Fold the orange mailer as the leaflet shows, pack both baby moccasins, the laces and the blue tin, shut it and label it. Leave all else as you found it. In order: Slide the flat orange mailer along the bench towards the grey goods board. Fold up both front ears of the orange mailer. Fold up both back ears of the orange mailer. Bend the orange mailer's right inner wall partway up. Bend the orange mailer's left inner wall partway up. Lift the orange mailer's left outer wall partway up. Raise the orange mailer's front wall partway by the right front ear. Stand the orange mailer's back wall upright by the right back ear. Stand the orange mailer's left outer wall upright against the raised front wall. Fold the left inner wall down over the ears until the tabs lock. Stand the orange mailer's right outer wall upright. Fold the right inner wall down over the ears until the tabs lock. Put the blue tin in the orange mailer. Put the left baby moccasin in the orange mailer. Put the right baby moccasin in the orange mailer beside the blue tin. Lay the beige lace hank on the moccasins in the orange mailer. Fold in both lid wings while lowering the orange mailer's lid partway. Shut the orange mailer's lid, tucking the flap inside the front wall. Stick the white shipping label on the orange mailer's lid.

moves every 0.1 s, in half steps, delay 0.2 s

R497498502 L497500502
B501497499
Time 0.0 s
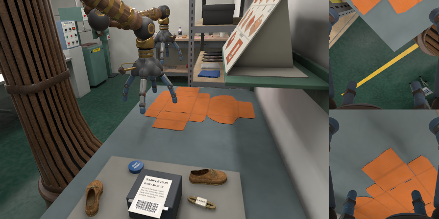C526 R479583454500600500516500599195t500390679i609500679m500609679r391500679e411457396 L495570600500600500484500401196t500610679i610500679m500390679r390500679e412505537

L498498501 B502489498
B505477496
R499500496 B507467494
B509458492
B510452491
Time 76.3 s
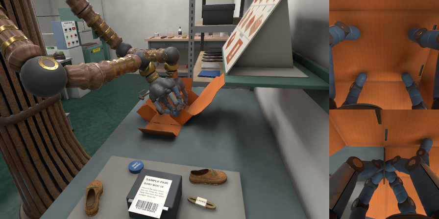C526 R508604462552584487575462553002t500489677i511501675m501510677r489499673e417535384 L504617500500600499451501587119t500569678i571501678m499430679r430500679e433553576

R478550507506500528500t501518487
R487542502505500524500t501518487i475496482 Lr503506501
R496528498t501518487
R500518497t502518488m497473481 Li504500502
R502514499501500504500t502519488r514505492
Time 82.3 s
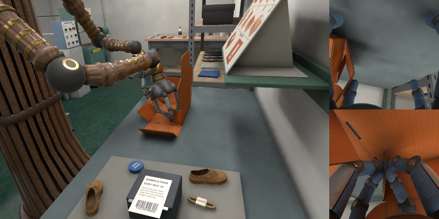C526 R504612470531592474595471512001t500489677i512501675m502510677r490498673e422539403 L483607553544589493430540559186t500603678i602500679m500397679r397500679e378541630

hold
R496520498i476499483m498472479r520501486
hold
hold
hold
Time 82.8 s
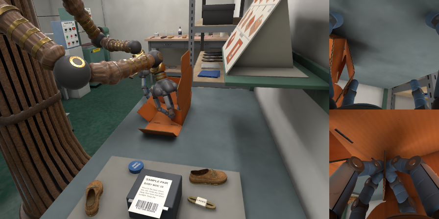C526 R505612471529590469595469500001t500490677i511501674m502510677r490499673e424539409 L483607553545589493430540559186t500603678i602500679m500398679r397500679e378541630

Lm500499500
L498498497
hold
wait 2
R503512500502510503500
R511506505504522505500
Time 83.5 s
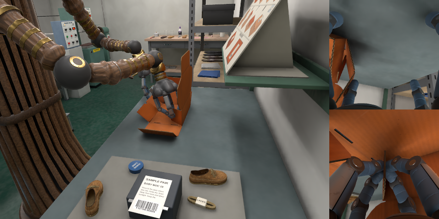C526 R505613471529590469595469500001t500490676i511501674m501510677r490499673e424540409 L483607553545589493430540559186t500603678i602500679m499398679r397500679e378541630

R515506507504528505500
R514508505502526503500 Lm501500500
R502512499501506502500
R488516494498486501500
R483522490497478500500e489506475
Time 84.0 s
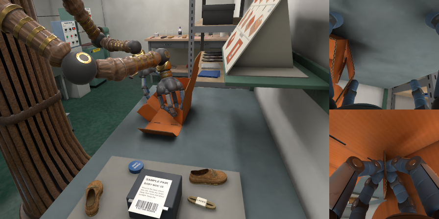C526 R508611473522591466594471482001t500490676i511502674m501511677r490499673e427538416 L483607553544589493430540559186t500603678i602500679m499397679r397500679e378541630

R483524490497478500500
R488522491 L499498498
R494520495498496504500 Lm502500500
hold
hold
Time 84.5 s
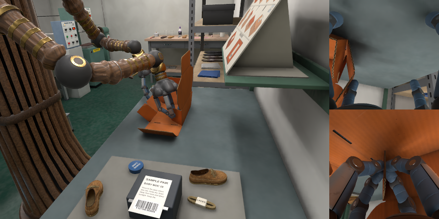C526 R505613472529590468595469497001t500490676i511501674m501510677r490499673e424539410 L483607553545589493430540559186t500603678i602500679m500397679r397500679e378541630

L504498499502502499500e513490508
L509498498t500498500i498500500m500503500r502500500e525480514
L507500492500498497500t500496501i494500501m500505501r506500501e523488508
L502498486499492496500t500491502i487500503m499512503r513500503e514500499
L499498481499490496500t500484503i476500504m500523504r524500504e511504495
